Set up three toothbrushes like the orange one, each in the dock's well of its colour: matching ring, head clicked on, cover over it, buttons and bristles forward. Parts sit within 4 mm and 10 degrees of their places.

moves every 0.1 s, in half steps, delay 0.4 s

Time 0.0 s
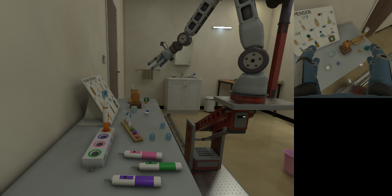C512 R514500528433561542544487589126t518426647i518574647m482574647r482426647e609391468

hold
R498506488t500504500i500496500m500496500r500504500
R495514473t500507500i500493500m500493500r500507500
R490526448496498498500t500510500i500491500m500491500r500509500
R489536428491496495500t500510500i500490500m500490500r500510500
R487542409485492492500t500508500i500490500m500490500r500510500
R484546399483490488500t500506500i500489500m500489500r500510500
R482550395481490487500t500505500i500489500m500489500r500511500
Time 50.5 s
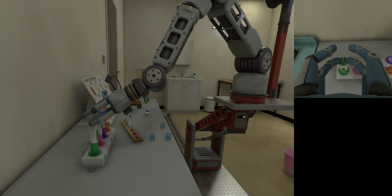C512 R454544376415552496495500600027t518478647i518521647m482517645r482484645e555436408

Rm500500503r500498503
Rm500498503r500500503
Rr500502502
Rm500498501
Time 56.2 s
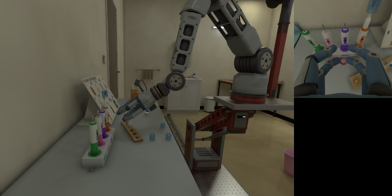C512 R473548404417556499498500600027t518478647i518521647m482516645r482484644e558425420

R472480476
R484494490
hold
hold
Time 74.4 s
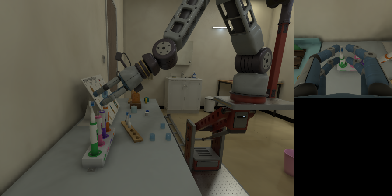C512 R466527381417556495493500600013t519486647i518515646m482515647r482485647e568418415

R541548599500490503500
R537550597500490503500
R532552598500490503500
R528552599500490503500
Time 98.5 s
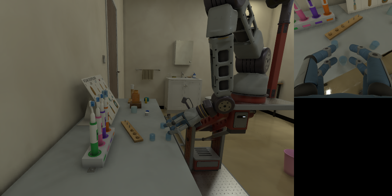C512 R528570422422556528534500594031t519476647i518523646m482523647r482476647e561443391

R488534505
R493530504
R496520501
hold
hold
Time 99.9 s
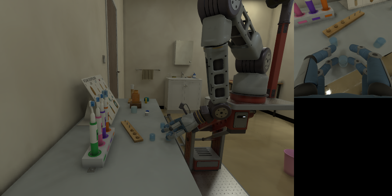C512 R525577422422556528534500594031t519476647i518523646m482518646r482482646e557450391

R499482498
R493462495
R479442484500494500500
R459432469500490500500
R441426458500486500500
R429426450500484500500
R425428448500484500500
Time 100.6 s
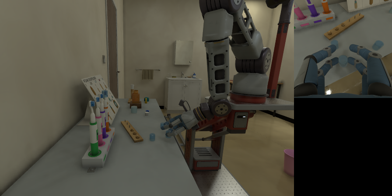C512 R524570421421556527533500594031t519476647i518523646m482518646r482482646e560442394

R423430445500482500500
R424432443500482500500
R423434445498482501500
R424434443498482501500
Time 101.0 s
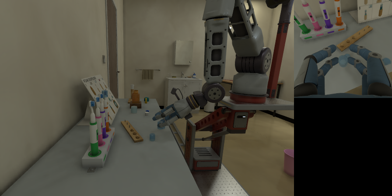C512 R510556412419556519523500597031t519476647i518523646m482518646r482482646e566426404

R423436445500482500500
R421436443500482500500
R421438443500480500500
R421438443498480501500
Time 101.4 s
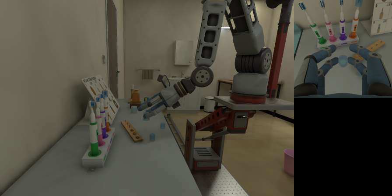C512 R495542400417556509511500599031t519476647i518523646m482518646r482482646e570417411

R421440446498482501500
R425446448500484500500
R433452454500484500500
R449466464498488501500
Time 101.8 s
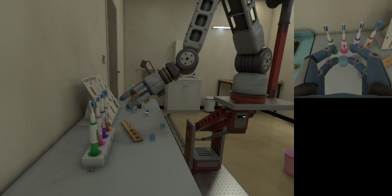C512 R479530388417556498498500600031t519476647i518523646m482518646r482482646e572414415

R464480475498492501500
R481492487
R493498495500498500500
hold
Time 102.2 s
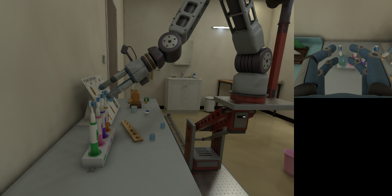C512 R465520379418556490488500599031t519476647i518523646m482518646r482482646e570414417

hold
hold
R486498499
R470498499
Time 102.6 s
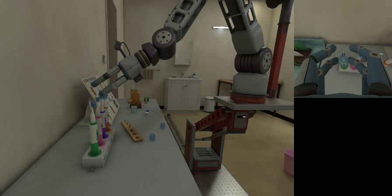C512 R463519377418556488486500599031t519476647i518523646m482518646r482482646e570415417

R459498498
R461500496
R470504499
R483506498
R492508499
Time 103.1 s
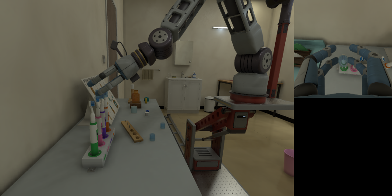C512 R458519377418556488486500599031t519476647i518523646m482518646r482482646e567417417

R497512500
R500516500
R500520500
R499524498
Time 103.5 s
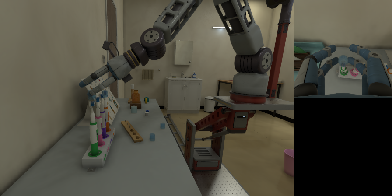C512 R453520376418556488486500599031t519476647i518523646m482518646r482482646e565419416

R497524500
R499522498
R500518500
R500510500
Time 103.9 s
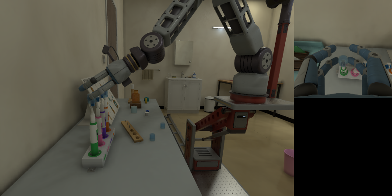C512 R453524376418556488486500599031t519476647i518523646m482518646r482482646e563421416

hold
hold
hold
Rm500511500r500489500
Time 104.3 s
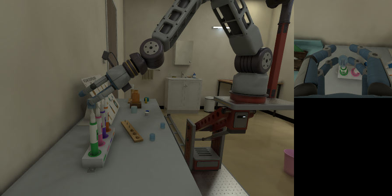C512 R453527376418556488486500599031t519476647i518523646m482518646r482482646e561424415

Rr500490499
Rm500511499r500491498
Rm500505500r500494500
Rm500500501r500499501
Rm500497501r500501502
hold
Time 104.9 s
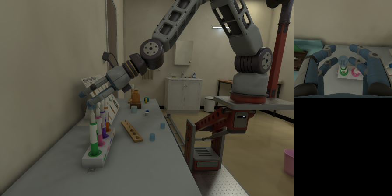C512 R453528376418556488486500599031t519476647i518523646m482526646r482474645e561424415

Rr500502501
hold
hold
R513490503
